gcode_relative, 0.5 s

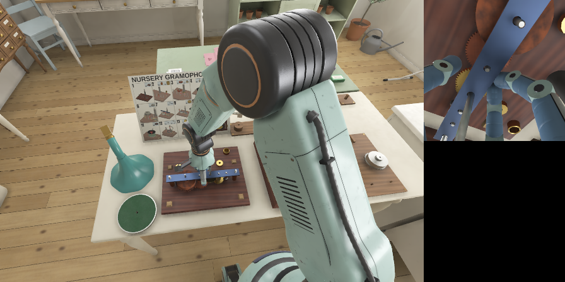R 399 184 75, 0 0 -100, 100 -4 0, 27, tips 0 -49 146, 7 4 146, -7 4 146. Base. Head -8 54. Camera 43 200 759, 58 -8 -81, -14 -99 0

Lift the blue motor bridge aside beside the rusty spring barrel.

G91 G1 X0.0 Y0.0 Z0.0 A0.0 B0.0 C0.0 S6.2
M100 (thumb) 0.0 10.6 0.0
M100 (index) -1.1 -0.6 -0.6
